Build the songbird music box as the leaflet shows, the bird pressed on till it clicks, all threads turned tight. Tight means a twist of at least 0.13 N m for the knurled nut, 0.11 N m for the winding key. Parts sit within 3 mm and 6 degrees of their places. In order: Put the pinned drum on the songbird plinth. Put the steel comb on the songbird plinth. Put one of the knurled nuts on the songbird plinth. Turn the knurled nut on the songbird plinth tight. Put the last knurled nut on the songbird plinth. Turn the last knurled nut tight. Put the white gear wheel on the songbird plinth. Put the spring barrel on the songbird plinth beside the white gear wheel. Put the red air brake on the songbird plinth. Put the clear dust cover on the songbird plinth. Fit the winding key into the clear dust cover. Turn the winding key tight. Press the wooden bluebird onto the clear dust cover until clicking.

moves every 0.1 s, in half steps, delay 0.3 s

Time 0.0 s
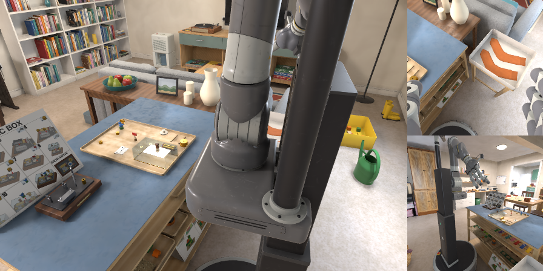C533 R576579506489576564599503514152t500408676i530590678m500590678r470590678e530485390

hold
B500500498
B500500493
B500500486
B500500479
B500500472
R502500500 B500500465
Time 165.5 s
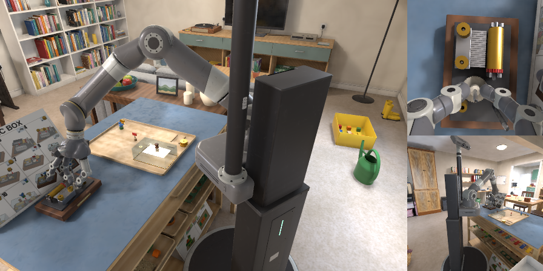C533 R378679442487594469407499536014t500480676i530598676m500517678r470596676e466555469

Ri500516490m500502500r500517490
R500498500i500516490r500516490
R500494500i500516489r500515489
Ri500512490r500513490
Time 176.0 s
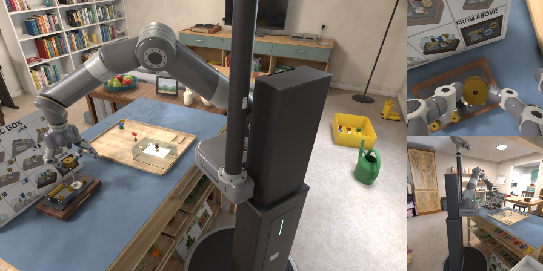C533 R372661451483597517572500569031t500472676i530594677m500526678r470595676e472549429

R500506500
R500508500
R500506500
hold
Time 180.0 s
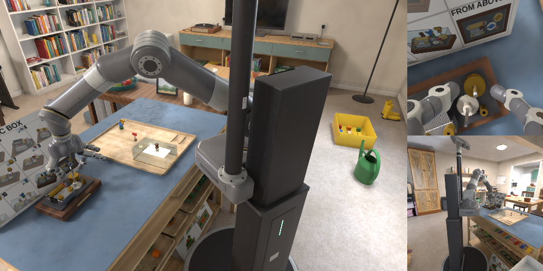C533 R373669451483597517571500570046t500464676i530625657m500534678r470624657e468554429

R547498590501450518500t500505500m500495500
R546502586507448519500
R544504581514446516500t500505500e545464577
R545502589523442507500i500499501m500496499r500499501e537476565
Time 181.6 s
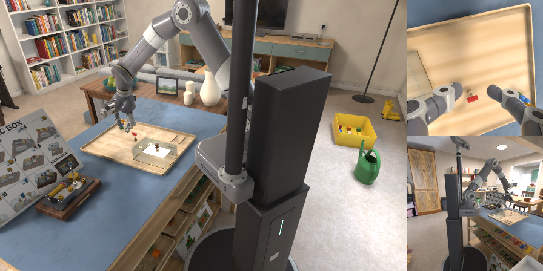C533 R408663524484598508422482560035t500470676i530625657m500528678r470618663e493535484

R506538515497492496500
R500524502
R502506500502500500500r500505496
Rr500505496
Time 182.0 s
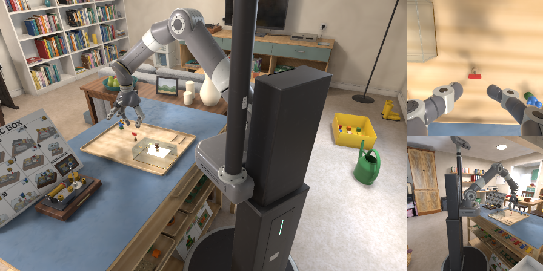C533 R414669536500600499409500541035t500470676i530625657m500528678r470617664e488546497

R500500498r500504496
R500506498
R500524500r500503497
R500540502
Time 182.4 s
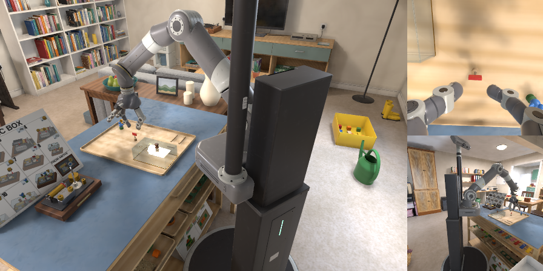C533 R414671537500600500409500541035t500470676i530625657m500528678r470623659e487548498

R500542502
R500534500
R500522498
R500514500
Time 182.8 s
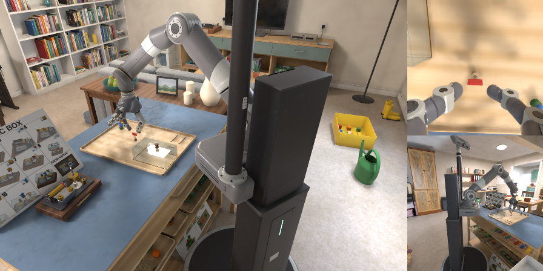C533 R414677537500600500409500541035t500470676i530625657m500528678r470622659e485550499

R500510500
R500506500
R500502500
Rt500501500m500499500r500502498
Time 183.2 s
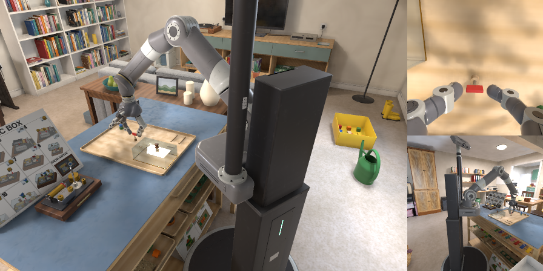C533 R414681537500600500409500541035t500470676i530625657m500528678r470623659e484552500

Rt500504500m500495500
hold
Rt500504500
Rt500504500m500495500
Rt500504500m500495500
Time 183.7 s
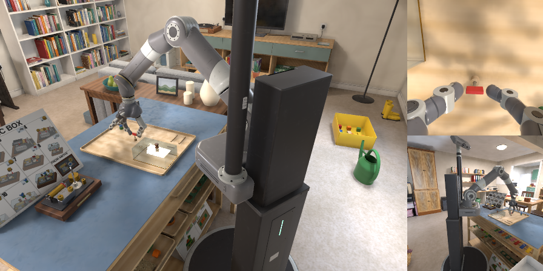C533 R414682537500600500409500541031t500471676i530625657m500526678r470622660e483553500

Rt500504500
Rt500501500i500499501m500498499
Rt500503499i500496504m500494498r500501499
Rt500506498i500493506m500489496r500497503
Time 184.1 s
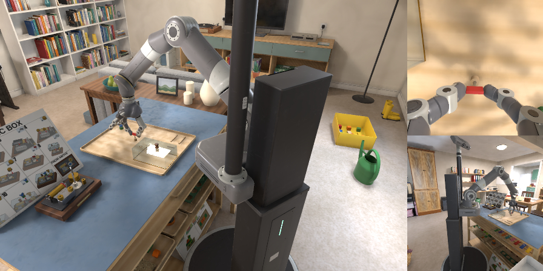C533 R414682537500600500409500541023t500475676i530625657m500522678r470622660e483553500

Ri500493506m500489496r500493506
R500496500t500508498i500492506m500488496r500491507
R500492500i500492506r500492506
R500484500i500492506r500493505
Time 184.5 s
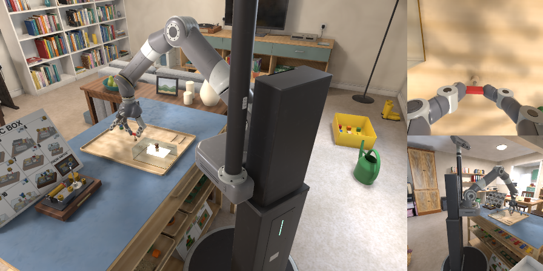C533 R414682537500600500409500541022t500475676i530621661m500520678r470619662e483553500

R502478500i500492505
R502472500i500492505r500496503
R500468500i500492505
R500466500i500492505
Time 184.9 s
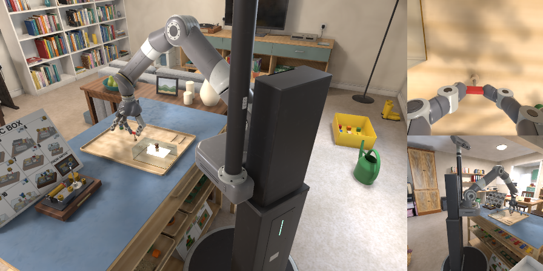C533 R414680537500600500409500541021t500476676i530612667m500520678r470610669e484552500

R500468500
R500476500
R500490500
hold
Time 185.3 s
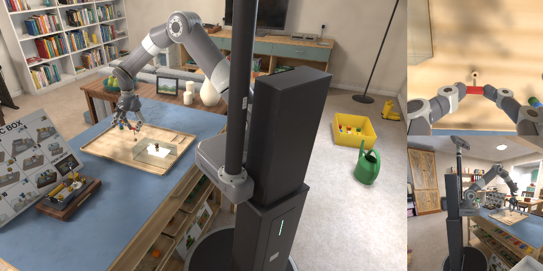C533 R414673536500600500409500541021t500476676i530602673m500520678r470607671e486549498

hold
R492490471503510506500
R481480438506520513500
R476480416510530527500
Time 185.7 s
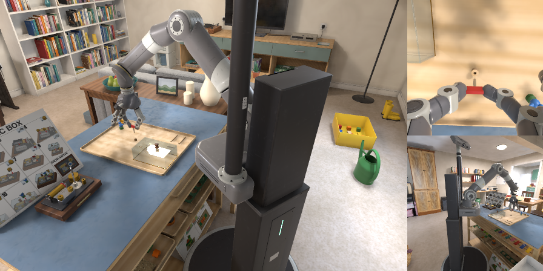C533 R414671537500600500409500541021t500476676i530600675m500520678r470607671e487547498

R476486413513536539500
R477488404508542543500
R473488395498548543500
R469492391487552534500
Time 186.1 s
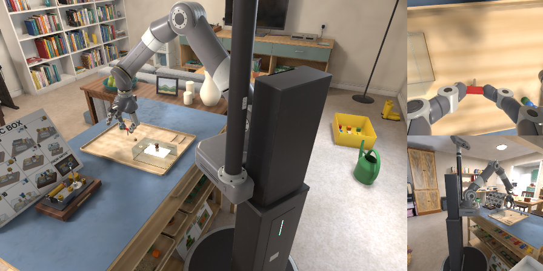C533 R409668523486599507419484556021t500476676i530600675m500520678r470607671e490540489

R465492392477554521500
R465492392469554512500
R462492390467554509500
R462492390468556502500
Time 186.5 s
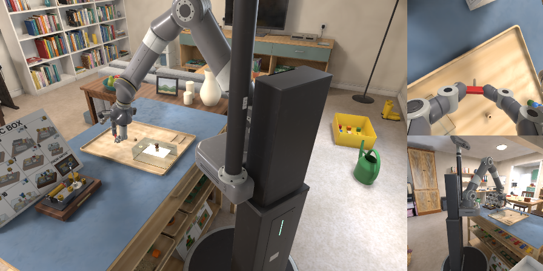C533 R402665500463592513452469582021t500476676i530600675m500520678r470607671e494531472

R463494392469554492500
R464494398475548479500
R466496414481540466500
R467496420487534461500
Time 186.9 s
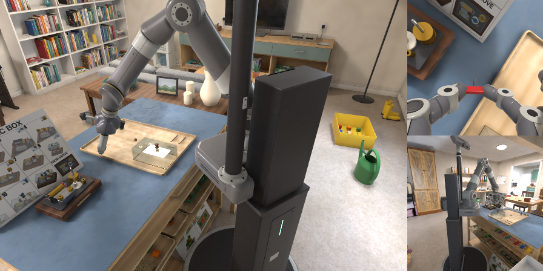C533 R394663476464593506492490599021t500476676i530600675m500520678r470607671e490531459

R467500422491532463500
R471506425496528468500
R480518444499520482500
R490522469499510494500
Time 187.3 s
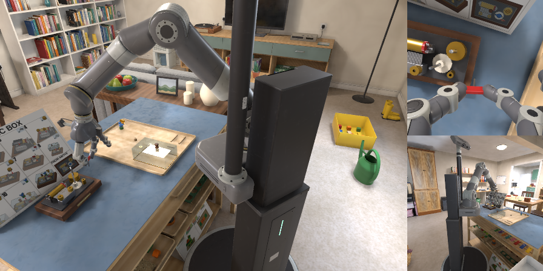C533 R387663457489599501523502597021t500476676i530600675m500520678r470607671e479538446

R496514488
R498504500500500500500
hold
hold
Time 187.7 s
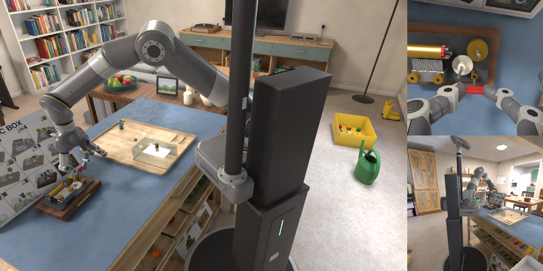C533 R384666446501600500535499594021t500476676i530600675m500520678r470607671e470549439

R502502502498502500500
R500506502
R500508502
R500508500
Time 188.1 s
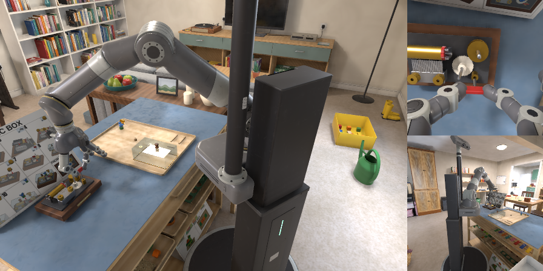C533 R384666446501600501535499594021t500476676i530600675m500520678r470607671e469549439

R500508500
R500510500
hold
hold
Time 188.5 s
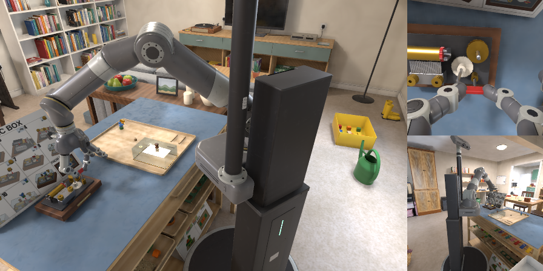C533 R384668446501600500536500593021t500476676i530600675m500520678r470607671e469550440

hold
hold
R500508502
R502514502
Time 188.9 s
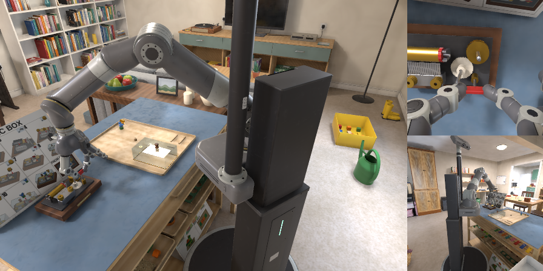C533 R384669446501600500536500593021t500476676i530600675m500520678r470607671e468550440

R502516500
R500514500
R500512500
R500508500t500506498m500492498
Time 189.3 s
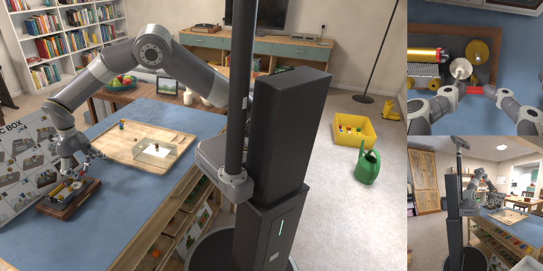C533 R384671446501600500536500593021t500476676i530600675m500520678r470607671e468551440

R500504500t500502499m500497499
Rt500499500m500501500
Rt500497500m500502500
Rt500496500m500503500
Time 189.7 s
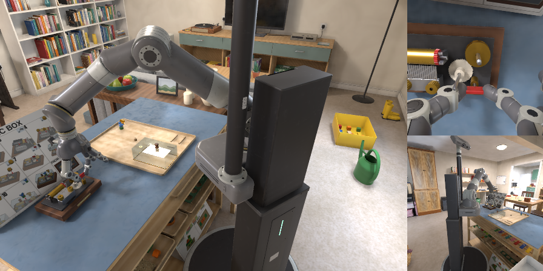C533 R384674446501600500536500593021t500476676i530600675m500521678r470607671e467552440

Rt500496500m500503500
Ri500503498m500503500r500502499
Rt500499500i500514491r500508494
Ri500515490r500507495
R502496500i500516489m500501500r500513490
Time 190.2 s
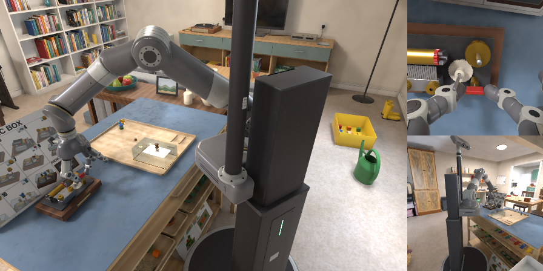C533 R384674446501600500536500593028t500472676i530600675m500524678r470607671e467552439

R502494500i500513490
Ri500510492r500507494
Ri500507494r500505496
Rr500505496
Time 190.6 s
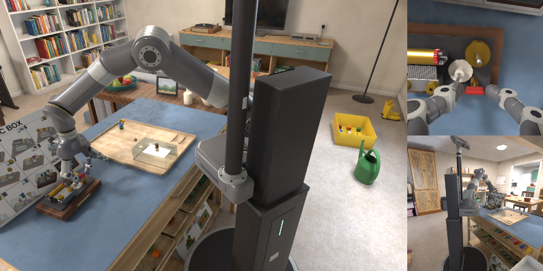C533 R384673446501600500536500593031t500471676i530614666m500526678r470613667e467552439

Rr500508493
R500494502r500505495
R505466503500498502500
R511438509499494508500
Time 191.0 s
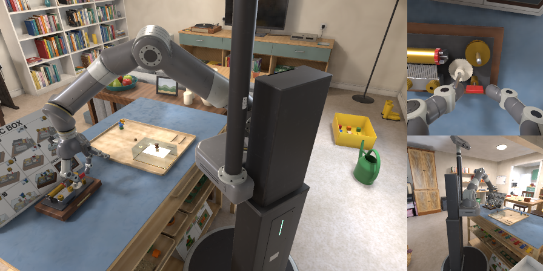C533 R384673446501600500536500593032t500471676i530624658m500526678r470619662e467552439

R531440522499490520500
R549460536500486530500
R560472542503484536500t500502500m500498500
R574476552509478535500t500503499i500499501m500495498r500499501
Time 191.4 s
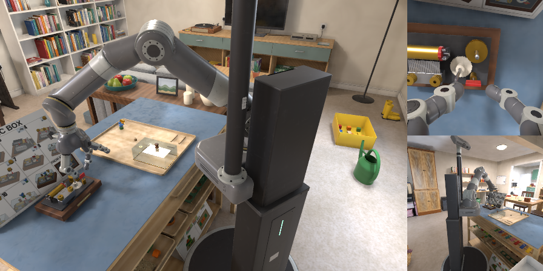C533 R385666447498600500534501594032t500471676i530624657m500526678r470624657e471547440

R592480564515472532500t500501500i500501500m500499500r500501500
R599486573519468522500t500501500
R600492577521466505500m500501501
R597496575521466493500
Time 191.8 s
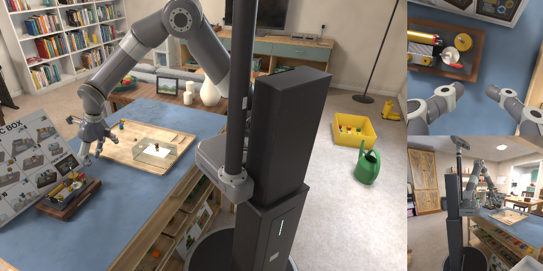C533 R397659456473596500520505598029t500472676i530624657m500525678r470624657e492530447

R595498576519466489500
R584500567511470490500i500502498
R566502553501476490500
R555502545495480491500
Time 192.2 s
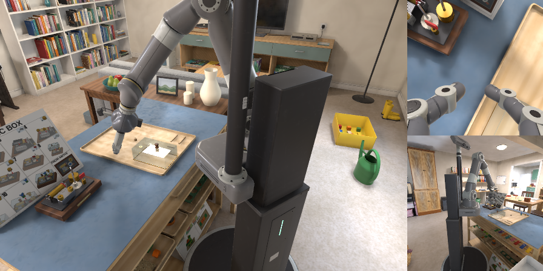C533 R418656473464593506494491599028t500473676i530623658m500525678r470625656e510521454

R552502541493480491500
R552502543489482495500
R553504545486482498500
R550506543484484500500
